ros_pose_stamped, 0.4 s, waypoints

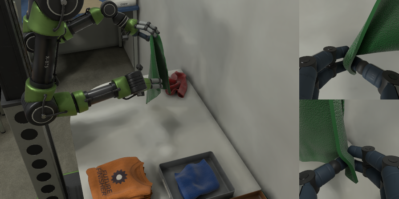R 433 -50 279, 79 40 -46, 61 -62 50, 0, tips 0 -5 141, 12 7 144, -12 7 144. L 473 101 434, 74 -67 -10, 15 30 -94, 0, tips 0 3 141, 12 -7 144, -12 -6 144. Base. Camera 61 -1103 1152, 23 72 -65, 95 -30 0
right_pose: {position: {x: 0.4332, y: -0.0500, z: 0.2790}, orientation: {x: 0.736, y: 0.435, z: 0.518, w: 0.034}}
right_gripper: {position: 0.0000}
right_thumb: {thumb_x: 0.0000, thumb_y: -0.0045, thumb_z: 0.1406}
right_index: {index_x: 0.0115, index_y: 0.0065, index_z: 0.1436}
right_middle: {middle_x: -0.0115, middle_y: 0.0065, middle_z: 0.1435}
left_pose: {position: {x: 0.4733, y: 0.1013, z: 0.4337}, orientation: {x: -0.182, y: 0.718, z: -0.561, w: 0.371}}
left_gripper: {position: 0.0000}
left_thumb: {thumb_x: 0.0000, thumb_y: 0.0033, thumb_z: 0.1405}
left_index: {index_x: 0.0115, index_y: -0.0068, index_z: 0.1440}
left_middle: {middle_x: -0.0115, middle_y: -0.0055, middle_z: 0.1437}
base: {forward: 0.0000, left: 0.0000, turn_left: 0.000}

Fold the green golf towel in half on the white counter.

right_pose: {position: {x: 0.4297, y: -0.0770, z: 0.2976}, orientation: {x: 0.727, y: 0.484, z: 0.477, w: 0.101}}
right_thumb: {thumb_x: 0.0000, thumb_y: 0.0148, thumb_z: 0.1289}
right_index: {index_x: 0.0115, index_y: -0.0107, index_z: 0.1351}
right_middle: {middle_x: -0.0115, middle_y: -0.0093, middle_z: 0.1353}
left_pose: {position: {x: 0.4589, y: 0.1072, z: 0.4154}, orientation: {x: -0.337, y: 0.703, z: -0.521, w: 0.348}}
left_gripper: {position: 0.0002}
left_thumb: {thumb_x: 0.0000, thumb_y: -0.0157, thumb_z: 0.1287}
left_index: {index_x: 0.0115, index_y: 0.0109, index_z: 0.1346}
left_middle: {middle_x: -0.0115, middle_y: 0.0110, middle_z: 0.1347}
